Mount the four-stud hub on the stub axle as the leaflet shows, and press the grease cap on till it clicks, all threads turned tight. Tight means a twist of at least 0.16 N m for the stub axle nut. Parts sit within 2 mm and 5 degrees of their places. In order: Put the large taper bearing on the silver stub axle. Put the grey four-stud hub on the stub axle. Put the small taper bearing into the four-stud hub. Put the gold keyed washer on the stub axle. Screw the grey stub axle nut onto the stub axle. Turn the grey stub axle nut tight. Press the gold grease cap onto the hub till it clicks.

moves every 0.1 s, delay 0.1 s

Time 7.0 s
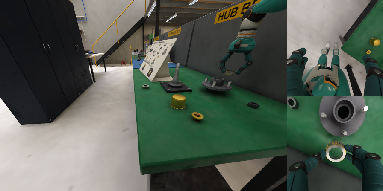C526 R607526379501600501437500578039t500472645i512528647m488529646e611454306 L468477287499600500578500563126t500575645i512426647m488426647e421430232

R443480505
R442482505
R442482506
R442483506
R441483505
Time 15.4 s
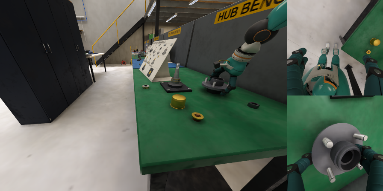C526 R592546365501592539502461592084t500449645i512550646m488550646e613439294 L468477287499600500578500563126t500575645i512426647m488426647e421430232

R498488501
R497482501
R492475502502499500500
R488468501
R483466503501498500500
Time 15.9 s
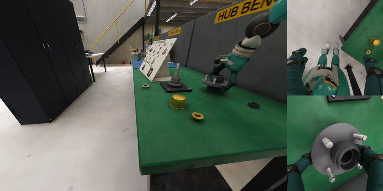C527 R590539365501592539502461592084t500448645i512550647m488550647e613435292 L468476287499600500578500563126t500575645i512426647m488426647e420430231

R479466506501498500500
R474466507502498500500
R471464508502497500500
R468463508502497500500
R466463508502497500500
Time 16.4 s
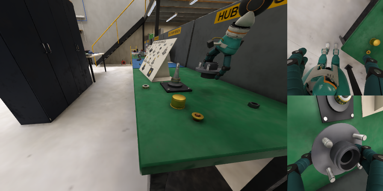C526 R577523369499592540498460592084t500448645i512549647m488550647e613434291 L468477287499600500578500563126t500575645i512426647m488426647e420430231

R465463509502496500500
R465464510502496500500
R466467509502497500500
R468470508502497500500
R471474507502497500500
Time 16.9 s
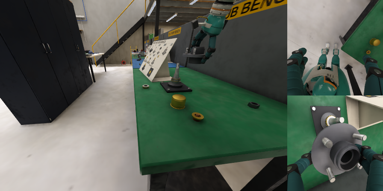C526 R559507375497591541493459591084t500448645i512549647m488550647e612443299 L468477287499600500578500563126t500575645i512426647m488426647e421430231

R474478506
R477483505502499500500
R480489504
R484494503501499500500
R488499501
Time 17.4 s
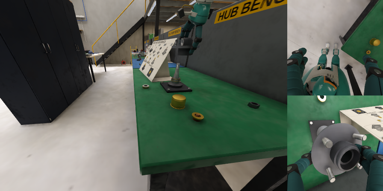C526 R547500378496591541490459591084t500448645i512549647m488550647e607455309 L468477287499600500578500563126t500575645i512426647m488426647e421430231

R492503500502499500500
R495506499
R498505499
R499501498
R500498498
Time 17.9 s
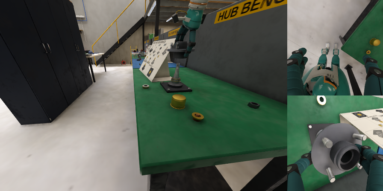C526 R544505379496591541489458590084t500448645i512549647m488550647e606458311 L468477287499600500578500563126t500575645i512426647m488426647e421430231

R500496498
hold
hold
hold
hold
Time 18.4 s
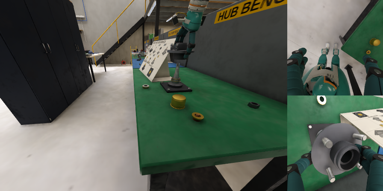C526 R544505379496591542489458590084t500448645i512549647m488549647e606458311 L468477287499600500578500563126t500575645i512426647m488426647e421430231

R500493498
hold
hold
hold
R499497498
R499500498501500501500e501495498
